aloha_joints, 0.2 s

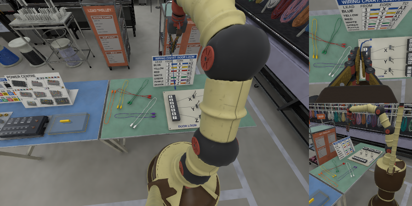R joints 7 11 12 72 0 75 2, 667 -78 485, 17 -2 -98, -15 -99 0, 2. Torso joints 277. Base. Head -13 57. Camera 46 173 895, 52 -12 -84, -22 -98 0
[0.119, 0.200, 0.205, 1.253, -0.005, 1.304, 0.029, 0.02, 0.277, 0.000, 0.000, 0.000, -0.219, 0.999]

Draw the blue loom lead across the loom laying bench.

[0.116, 0.201, 0.205, 1.252, -0.008, 1.304, 0.032, 0.00, 0.277, -0.005, -0.035, 0.000, -0.219, 0.999]
